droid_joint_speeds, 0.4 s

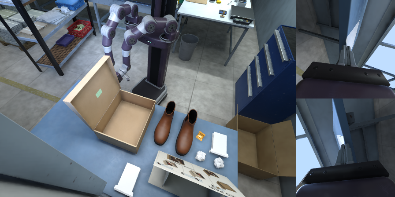R joints -2 79 37 62 1 -71 -90, 601 -176 787, 95 1 -30, -30 0 -95, 2. L joints -38 84 25 67 39 -68 -93, 552 -27 789, 95 0 -31, 31 -1 95, 2. Torso joints 771. Base. Camera 1041 689 1727, -49 -33 -80, -59 80 4

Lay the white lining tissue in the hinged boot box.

[0.00, -0.20, 0.07, 0.17, 0.00, -0.01, -0.02, 1.00, -0.01, -0.17, 0.05, 0.15, 0.00, -0.01, 0.05, 1.00, 0.001, 0.000, 0.000, 0.000]
